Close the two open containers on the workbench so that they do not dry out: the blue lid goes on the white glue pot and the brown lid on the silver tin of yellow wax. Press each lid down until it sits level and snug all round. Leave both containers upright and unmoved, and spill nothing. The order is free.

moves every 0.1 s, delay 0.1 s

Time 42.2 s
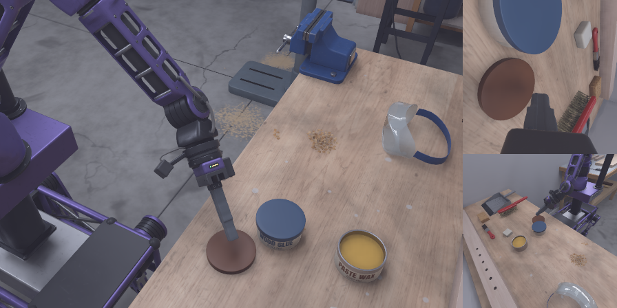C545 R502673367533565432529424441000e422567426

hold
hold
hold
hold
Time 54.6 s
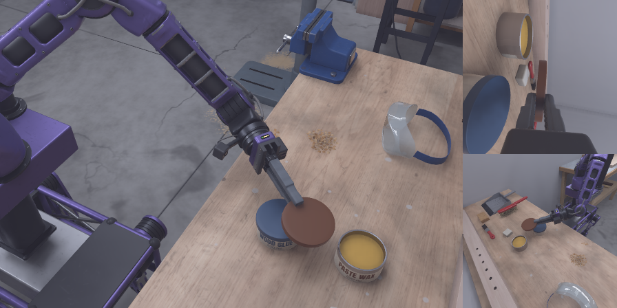C545 R534663377544520413509402482010e442590441

R547506493501501501500
R540506494
R523504497500500500500
hold
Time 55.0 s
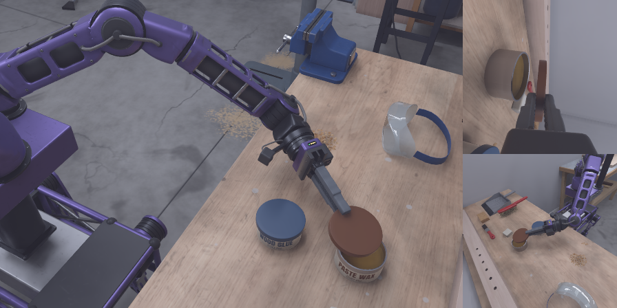C545 R554665373542522412510403480010e452606435

hold
hold
hold
R500500500
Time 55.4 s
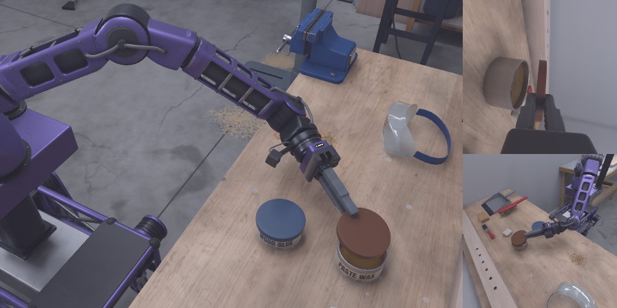C545 R556665373542522412510402480010e453608435

hold
hold
hold
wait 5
R500508497
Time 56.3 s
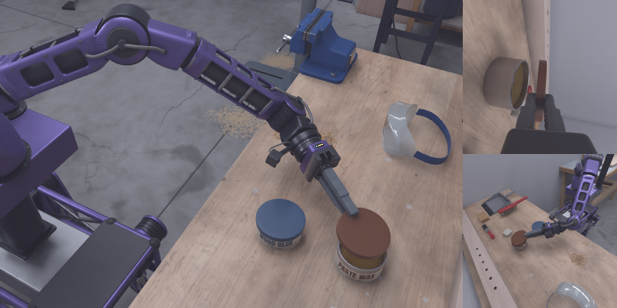C545 R556665373542522412510402480010e453608435

R501515495
R501514496
R500509499500500500510
R499504502500500500506
